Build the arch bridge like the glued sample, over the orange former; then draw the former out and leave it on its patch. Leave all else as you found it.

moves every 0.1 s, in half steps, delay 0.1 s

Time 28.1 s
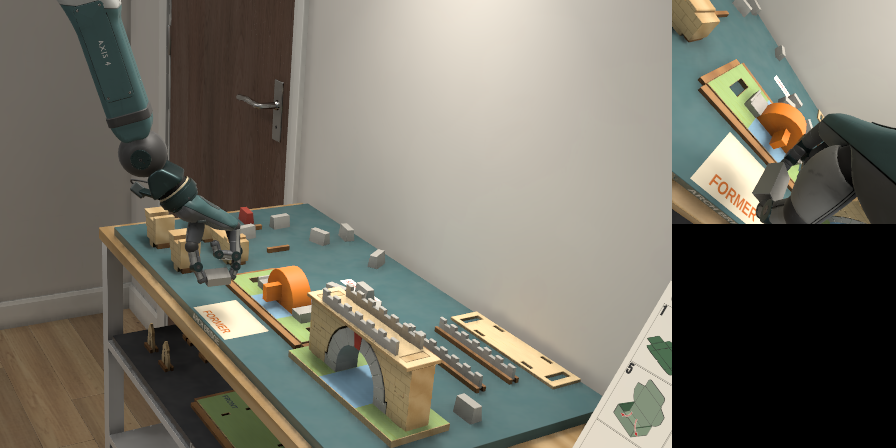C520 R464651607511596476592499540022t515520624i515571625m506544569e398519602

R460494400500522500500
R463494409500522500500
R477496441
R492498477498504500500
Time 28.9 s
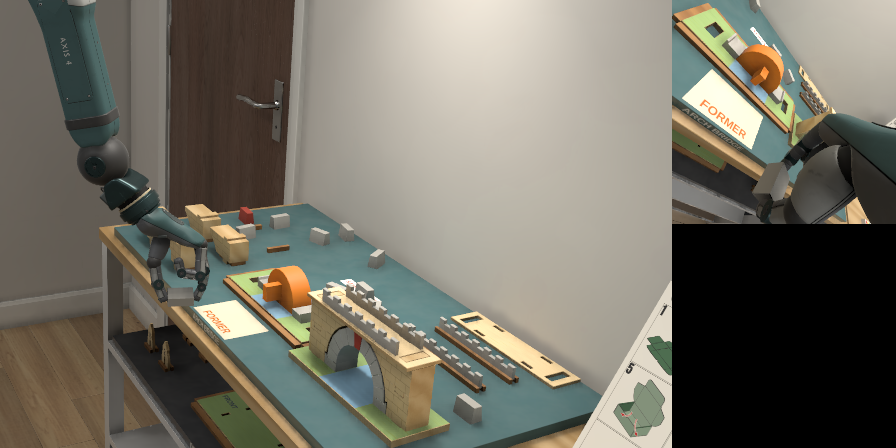C520 R454649584507596474597500523022t515520624i515571625m506544569e394515591

B500500505
B500500518
R500500502t499504500i501495500 B500500536
B500500551
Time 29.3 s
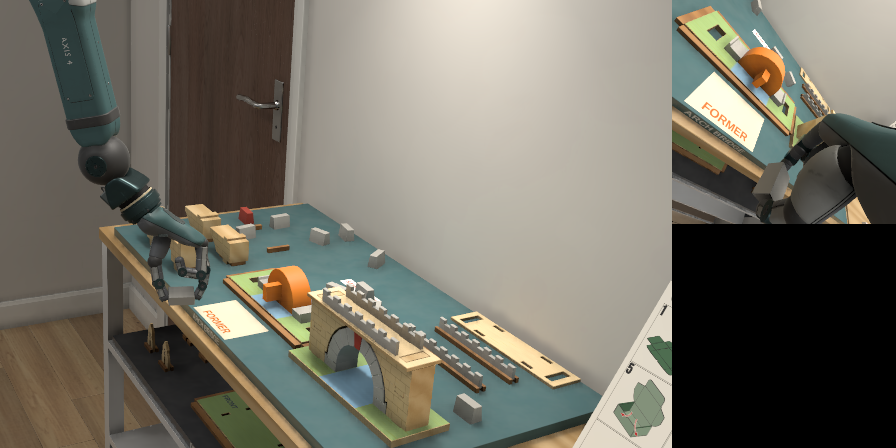C520 R455649587507596474597500525022t515520624i515571625m506544569e394515592

B500500560
B500500560
R500500500 B500500552
B500500539
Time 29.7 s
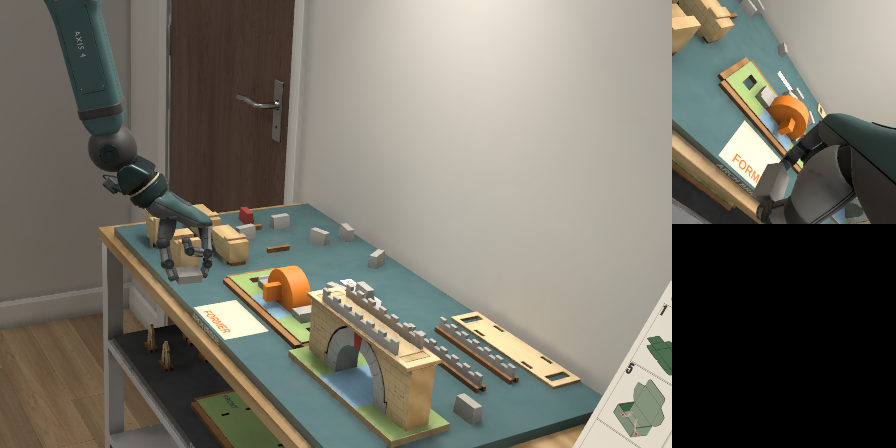C520 R454649609511596475591500541023t514519624i515571626m506544569e394515605

R500500500 B500500521
B505500505
R500500498 B518500498
B534500498
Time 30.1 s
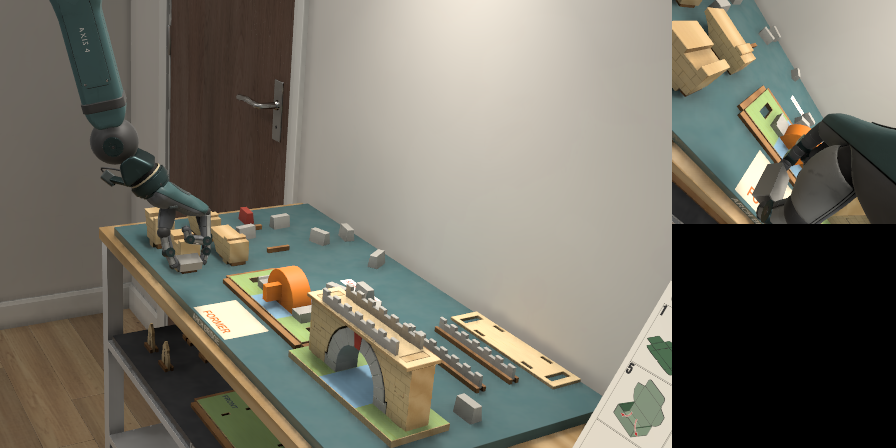C520 R453649620513596476588500548023t514519624i515571626m506544569e393515610

B545500499
R505502503500500502500 B549500500
B544500500
B532500500
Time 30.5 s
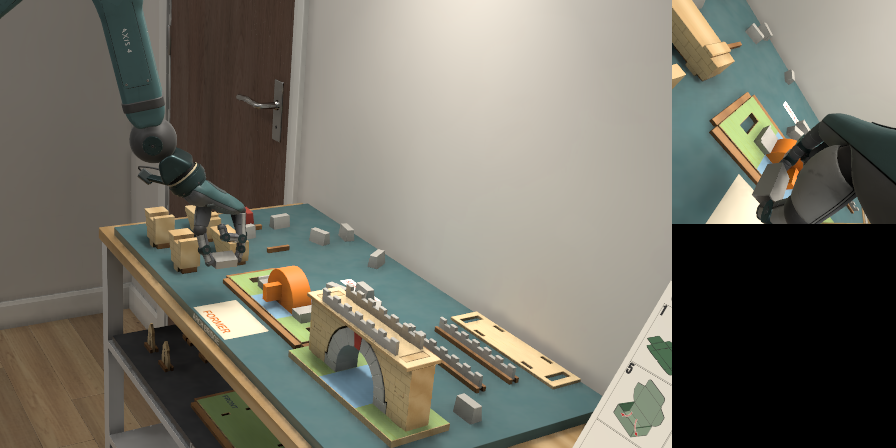C520 R469650627513596476588500548023t514519624i515571626m506544569e409515617

Rt501505500 B515500500
R495498497
hold
hold
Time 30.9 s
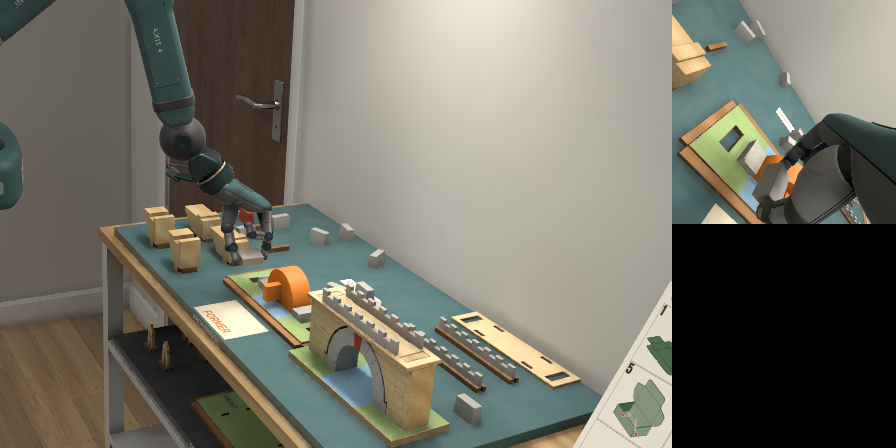C520 R478650630512596476588500547023t514520625i515571626m506544569e417515621

hold
hold
hold
hold
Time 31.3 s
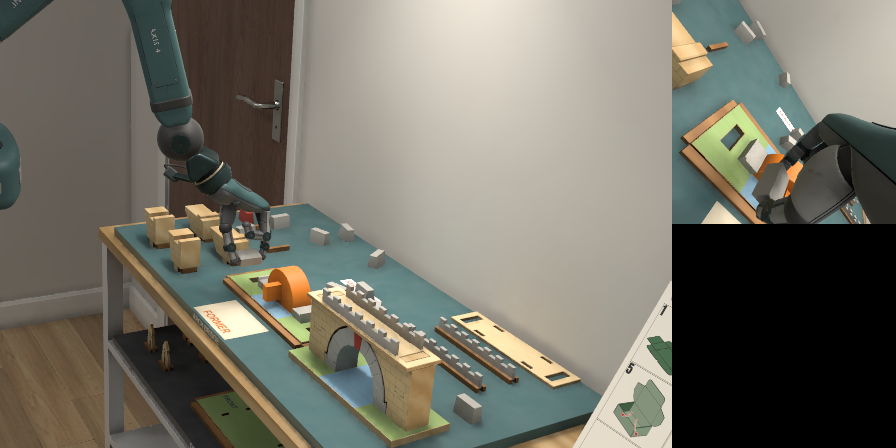C520 R477650630513596476588500547022t514520625i515571626m506544569e417515621

hold
R521508515500498500500
R539516527500496500500
R544520531500494500500
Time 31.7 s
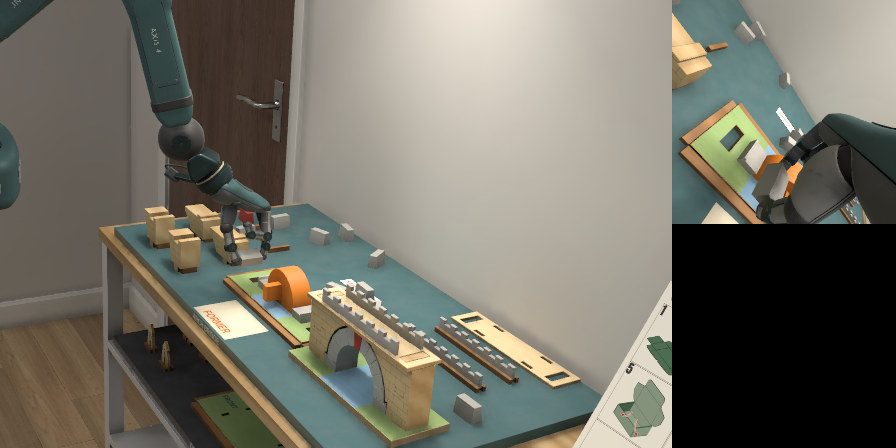C520 R478650631513596477588500548022t514520625i515571626m506544569e418516621

R538518528
R526516520500498500500
R517516513500498500500
R510514508
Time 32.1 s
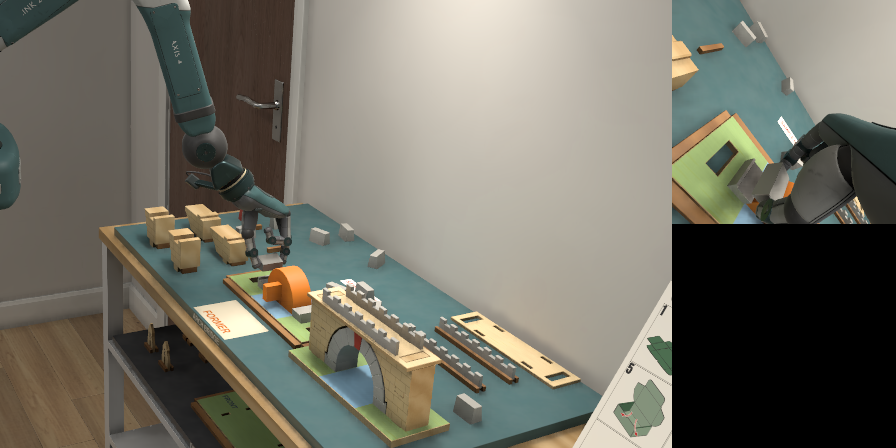C520 R486654636513596477586500551022t514520625i515571626m506544569e423521624

R503512504
R500508500
hold
hold
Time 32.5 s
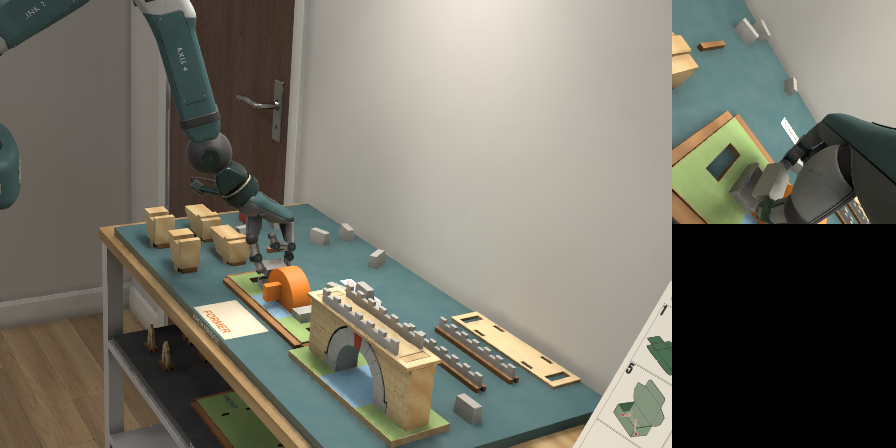C520 R488657637513596477586500551022t514520625i515571626m506544569e425524625

Rt501505499
hold
hold
R500508500
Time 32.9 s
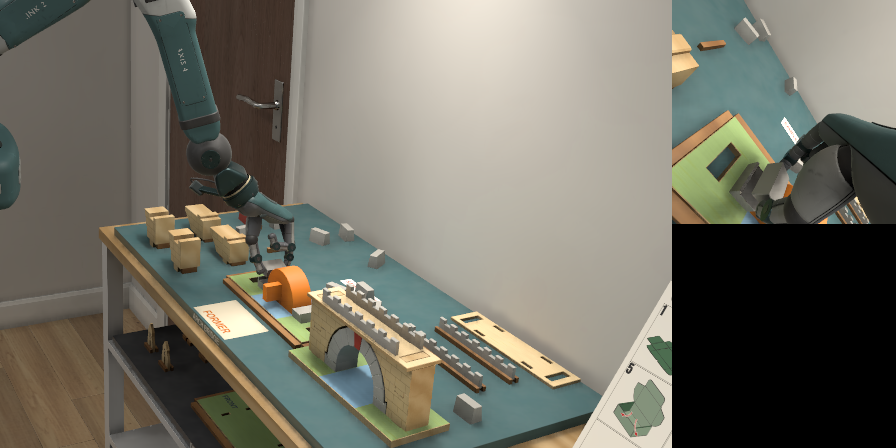C520 R488657637513596477586500551022t515520625i515571626m506544569e425524625

R500516500
R500516500502502498500
R500512500
R500510500500500500500
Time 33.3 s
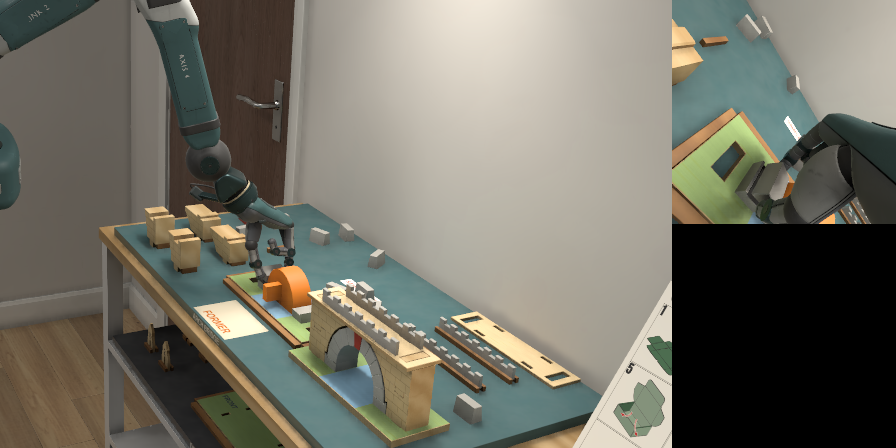C520 R488660637514596478586499551022t515520625i515571626m506544569e426526625

R500508500
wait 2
Rt501503499i500497499
Rt500501500i500499500
Rt500499500i500501500
Rt500497500i500503500
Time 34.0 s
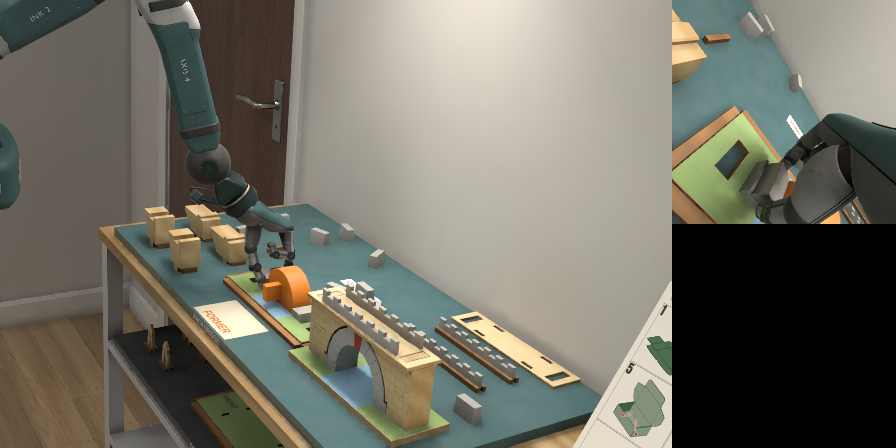C520 R488661637514596477586499551024t515519625i515572626m506544569e427527625

Rt500495500i500505500
Rt500490500i500511500m500500503
Rt500494500i500508500m500500504
Rt500497500m500500504
Rm500500503
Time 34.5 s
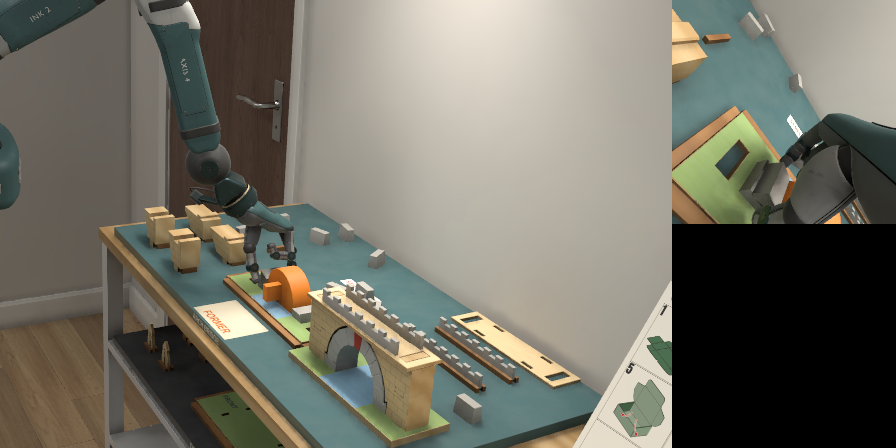C520 R488661637514596477586499551036t515511625i515581626m506543571e427527625

Rt500501500
R500498500t500499500i500502500
R498482502
R502468512500498500500
R520468535500494500500
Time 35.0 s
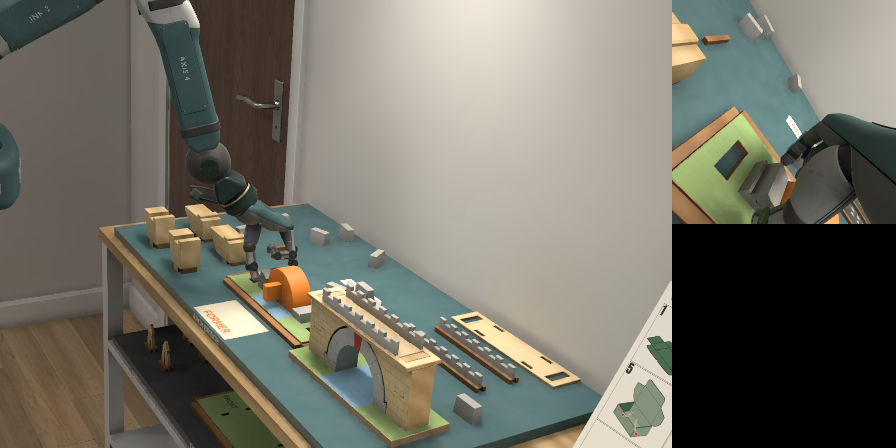C520 R488660638514596477586499551037t515511625i515583626m506543574e426526625

R543476559500490500500
R560486575500488500500
R565494580498484498500
R564500582490472488500
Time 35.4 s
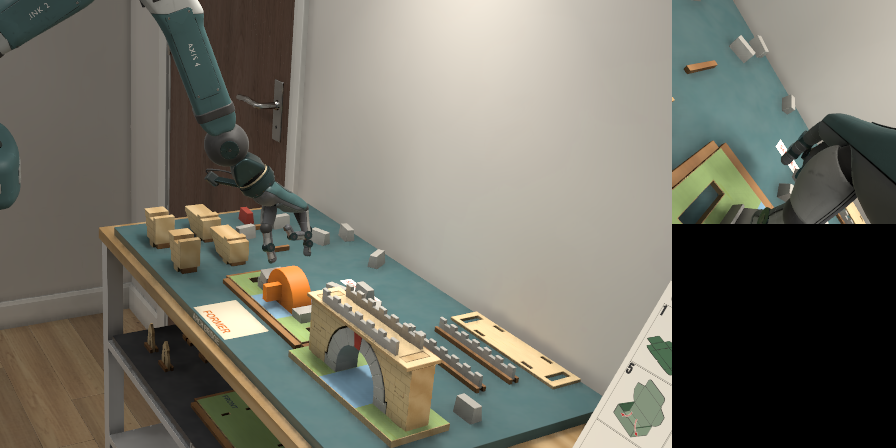C520 R496654649515596478583500556038t515511625i515584626m506543574e425526630

R560504585483460475500
R560504587480456467500
R560504585478456465500
R560510583476456466500
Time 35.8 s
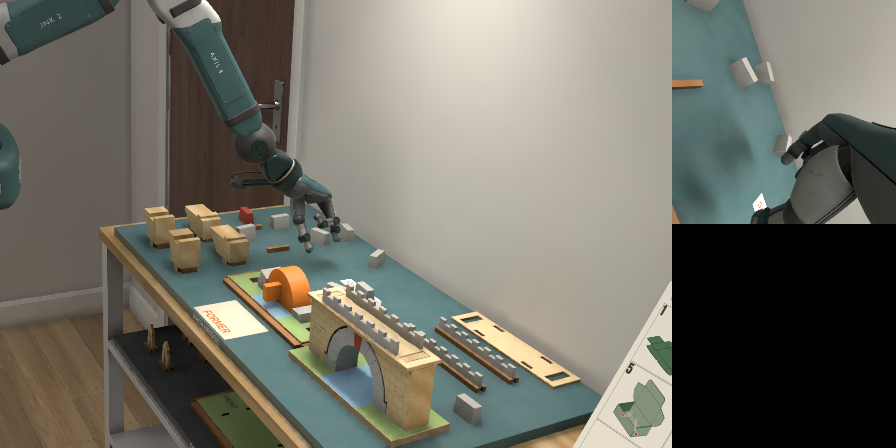C520 R511654666535590474565496576038t515511625i515584626m506543574e429534638

R557516579476460466500
R549526560481470471500
R539532536486482478500
R523522516494490487500
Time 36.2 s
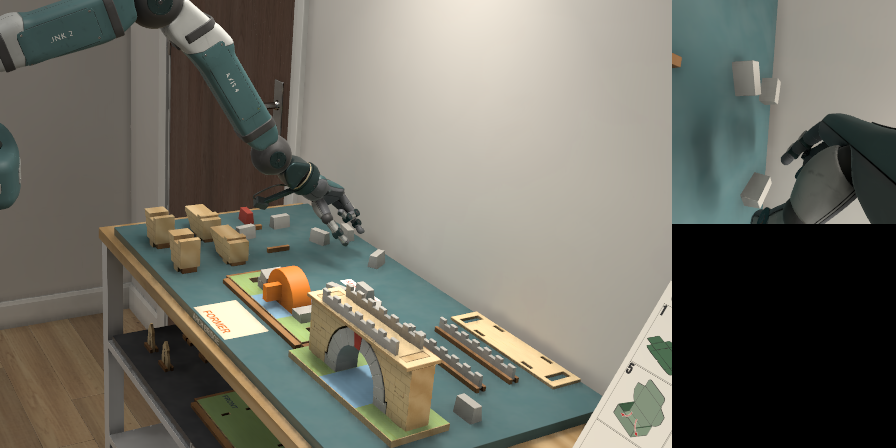C520 R524657682562574473540499591038t515511625i515584626m506543574e433547645

hold
hold
R498500500500500500500
R504504497500502502500
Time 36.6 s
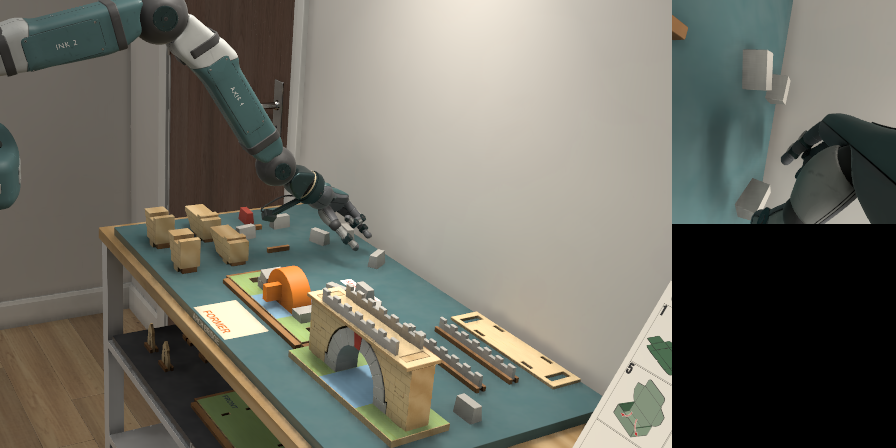C520 R527660684567569474536500593038t515511625i515584626m506543574e434552646

R519516493504508509500
R534526488507514517500
R534526488507514515500
R525520491506510509500
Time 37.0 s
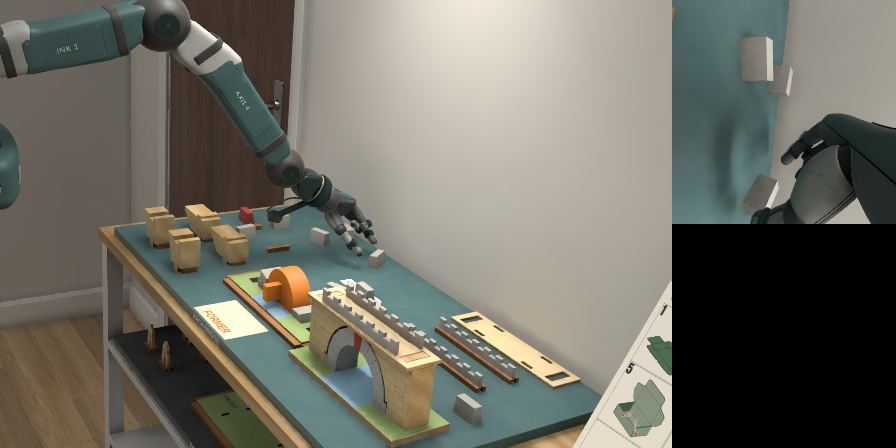C520 R531663682561575472542500591038t515511625i515584626m506543574e436556645

R515516493
R511512494t500505500i500497500
R508506497
hold
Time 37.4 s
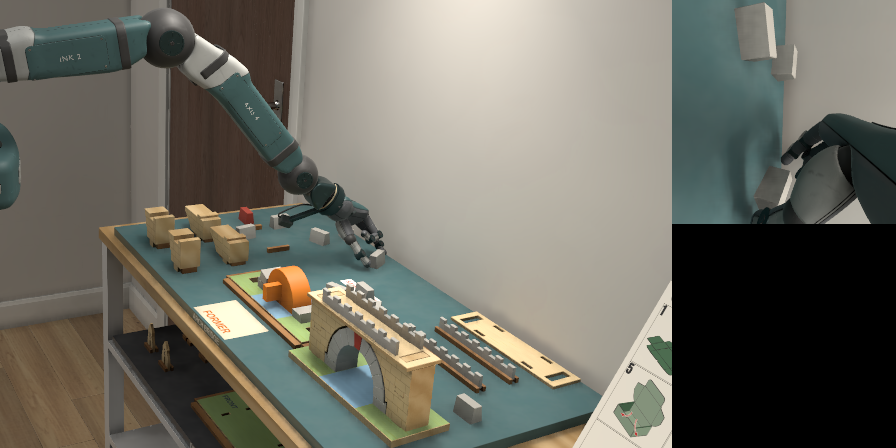C520 R535667681556578471546500589037t515511625i515583626m506543574e438562645

Rt500504500i500496500
R498500500500500500500t500503500i500495500
R500500500t500503500
Rt500504500i500494500
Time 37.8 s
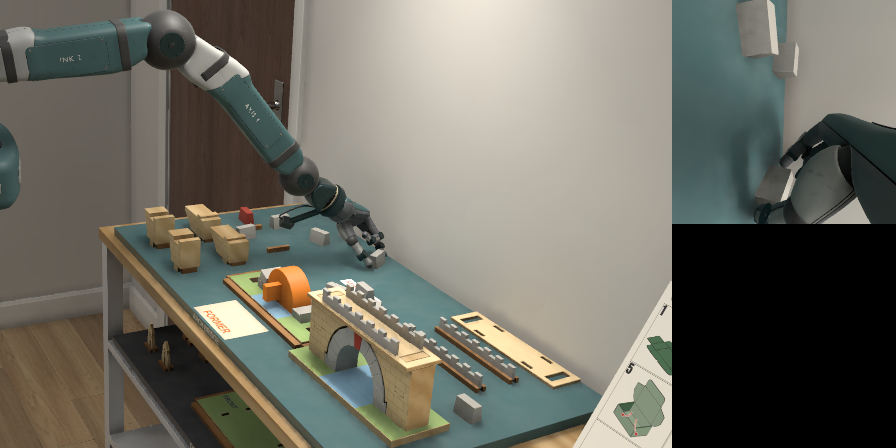C520 R535668681556578471546500589029t515516625i515579626m506543574e438562645

Rt500504500i500493500
Rt500504500i500493500
Rt500504500i500493500
Rt500503499i500496499
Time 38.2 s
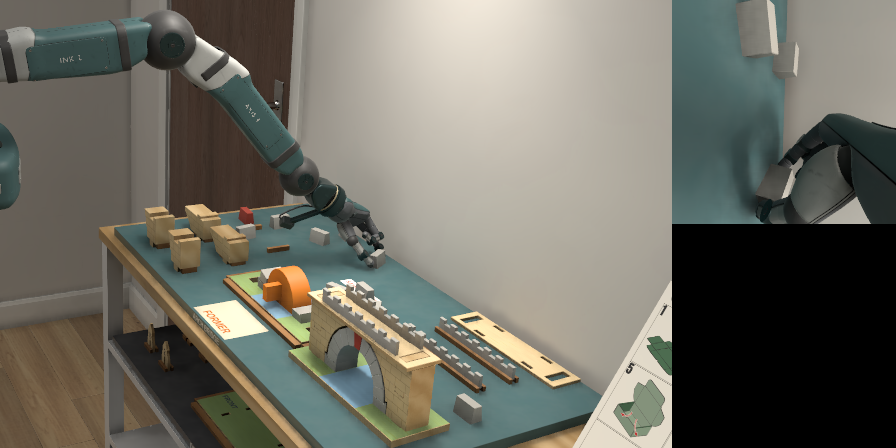C520 R535668681556578471546500589023t515520625i515572626m506543574e438562644

Rt501504499i501495498m500500498
Rm500500497
hold
R500498500i500496500m500500497
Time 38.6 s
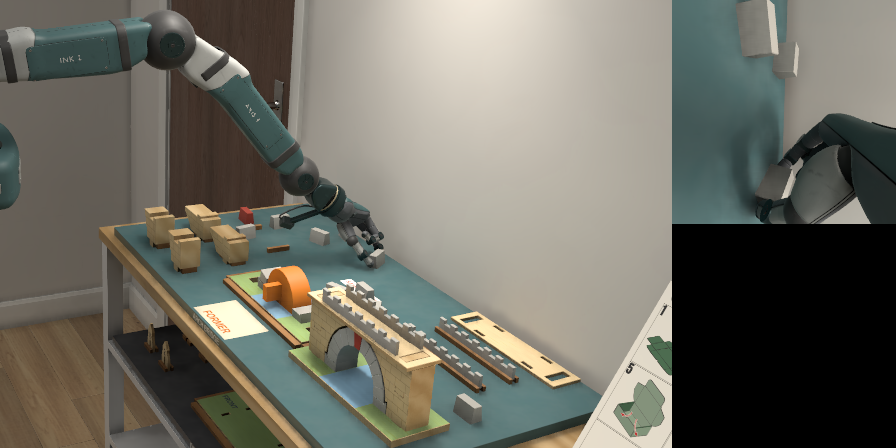C520 R535668681556578471546500589023t515520624i515571625m506544572e438562645

R500486500506504501500
R500474498513512504500
R497468492526524510500
R496468491539534511500
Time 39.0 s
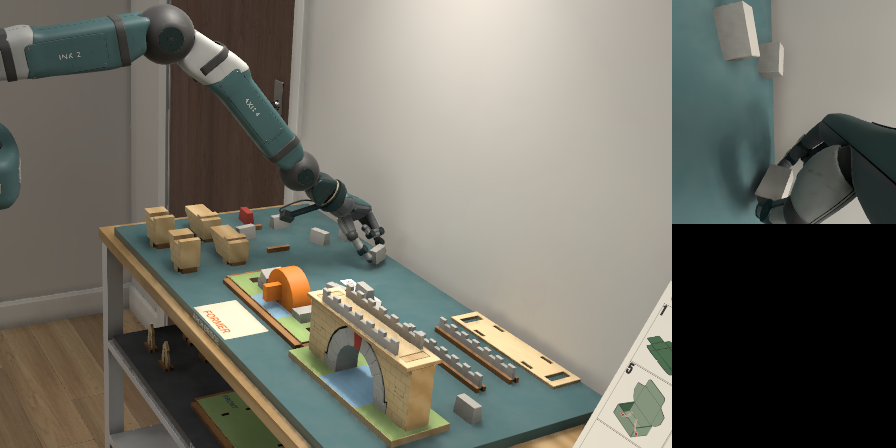C520 R535664680553581473551495586023t515520624i515571626m506544569e437560644

R496470489543538513500
R494470487545538514500
R491474481545538512500
R486480478545538512500
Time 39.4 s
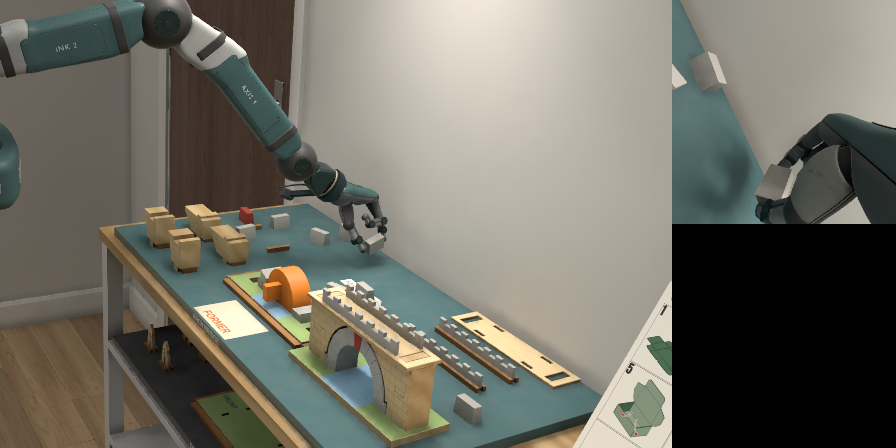C520 R533658678539592489574476562023t516520624i515571626m506544569e436553642

R484486477547538514500
R481492475547538512500
R479498471547538512500
R479502471547538512500
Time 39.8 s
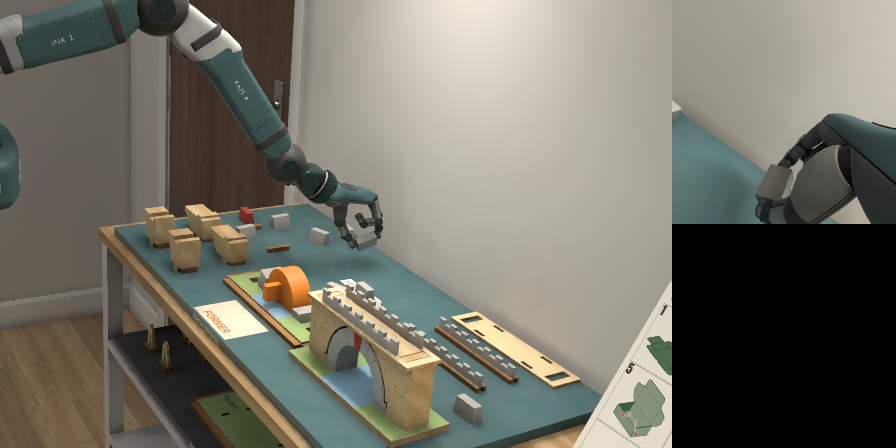C520 R529655674530595512590467528023t516520624i515571626m506544569e436547638

R479508473547536512500
R481514475549536512500t499504499m500500499
R484522478549536512500
R484528480549534512500
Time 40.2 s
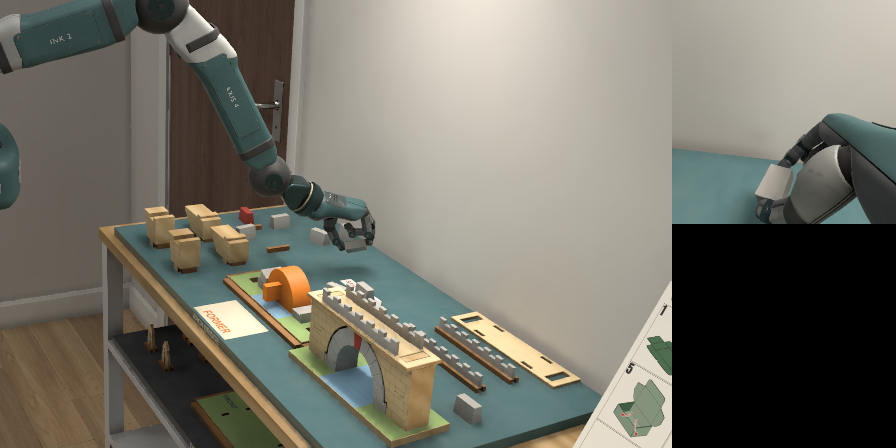C520 R525657670529588538596472490023t515520624i515571626m506544569e436546635

R487532482550534509500
R489532486550534509500
R492532487548530510500
R492530489542526509500
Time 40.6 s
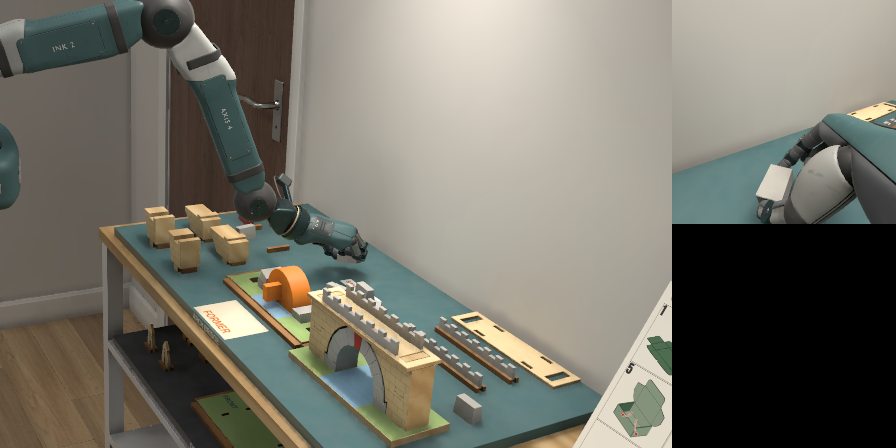C520 R522663667536571560591490459023t514520624i515571626m506543568e438552634

R495526493527516505500
R499520496509506503500
R502508500489494506500
R503500504474486513500
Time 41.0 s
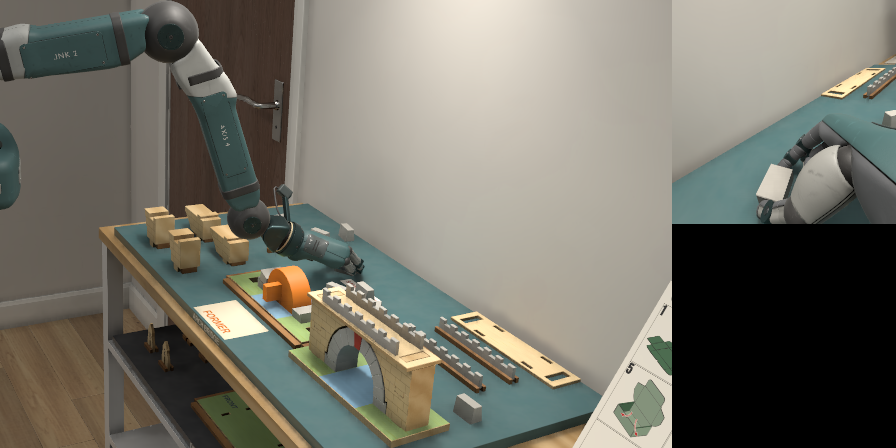C520 R521668666539563567586500450022t514520624i515571626m506543568e440557634

R505496503468482516500
R505496503466480516500
R505496503466476514500
R505496505468474512500
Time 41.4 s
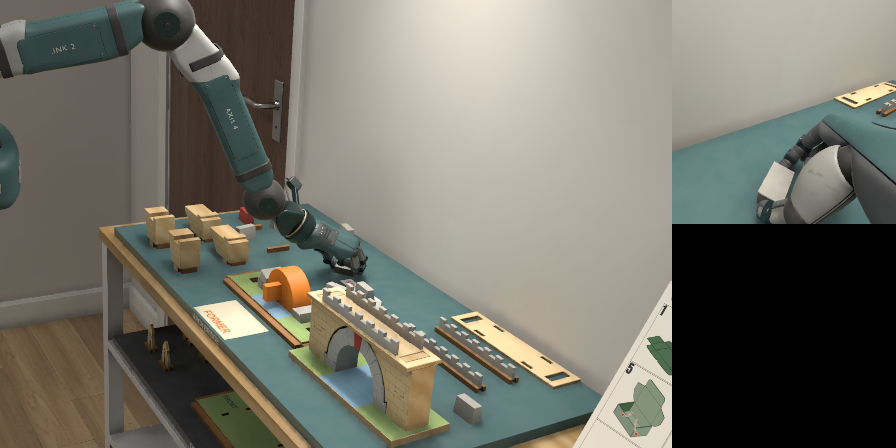C520 R522668667522581554593500462022t515520624i515571626m506543568e439553634

R503498506470474512500
R503498506471472509500
R503496506470470505500
R503498506472470503500
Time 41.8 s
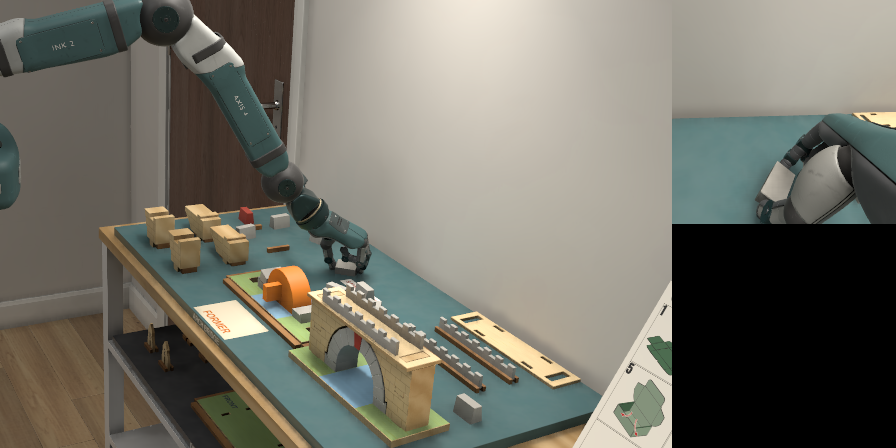C520 R522668667508592539598500480022t515520624i515571626m506543568e438551634

R503498506474470503500
R501498506474468501500
R501500506475468498500
R499500506475468498500
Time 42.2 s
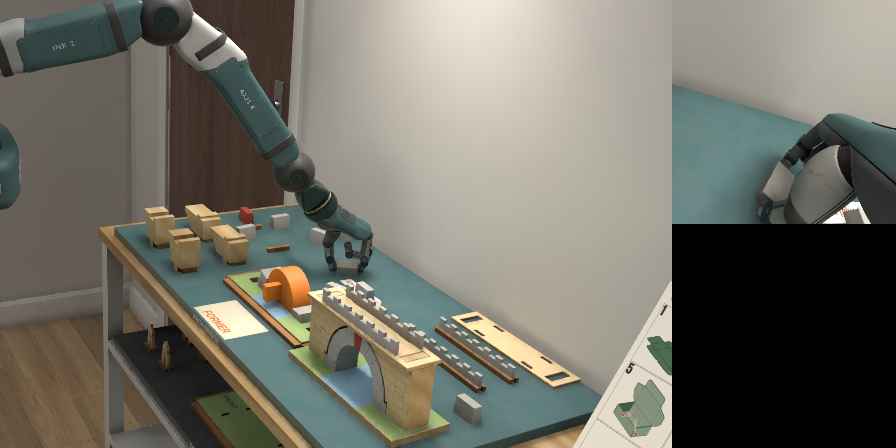C520 R522668667499598518600500506022t515520624i515571626m506543568e438551635

R499500506477466496500
R499500506477466494500
R499500506479466494500
R499500504478468492500
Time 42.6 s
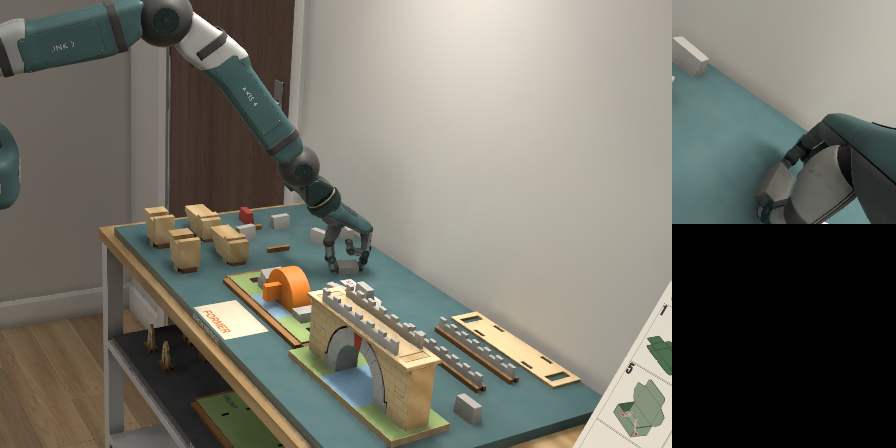C520 R522668668500600499595500531022t515520624i515571626m506543568e438551637

R497502505478468490500
R497502505478466490500
R495500505479466487500
R495500505479468485500
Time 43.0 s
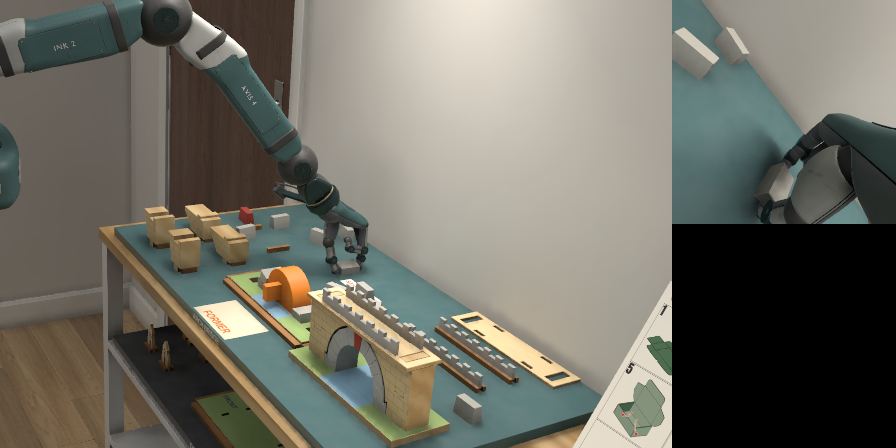C520 R522668668510598484584500554022t515520624i515571626m506543568e437551638

R494502503481468483500
R496502503480470481500
R494502501480470481500
R494502501480472479500t501503500
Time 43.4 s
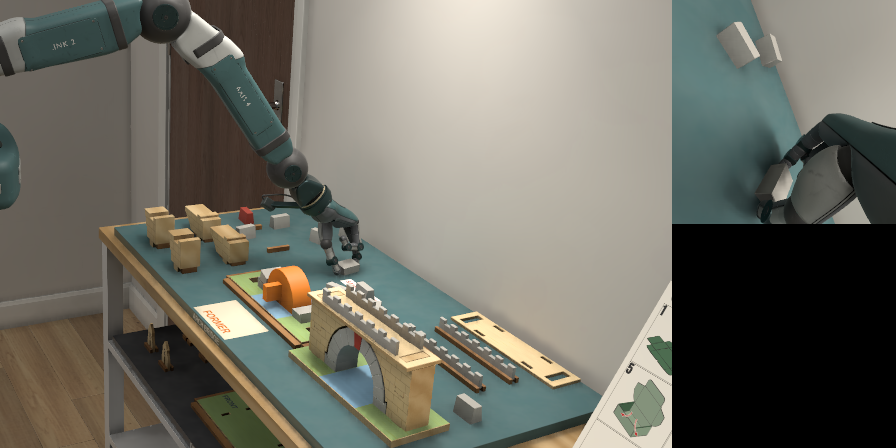C520 R521668668528592474569500573022t515520624i515571626m506543568e436550639

R494504501482474477500
R494504501484476477500i501497499
R496502501489486486500t500501500i500499500
Rt500499500i500501500
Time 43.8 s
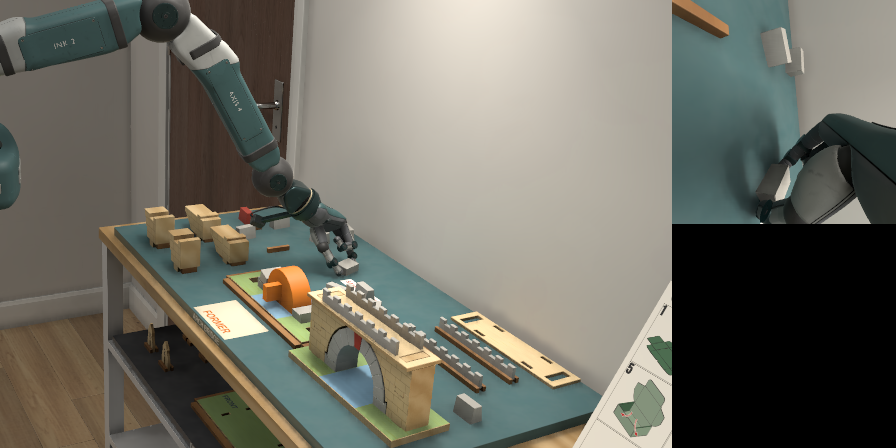C520 R521668668548582470554500584023t515519624i515571626m506543568e436550640

R500500500500500500500t500497500i500504500
Rt500495500i500505500
Rt500490500i500512500m500500503
Rt500494500i500509500m500500504
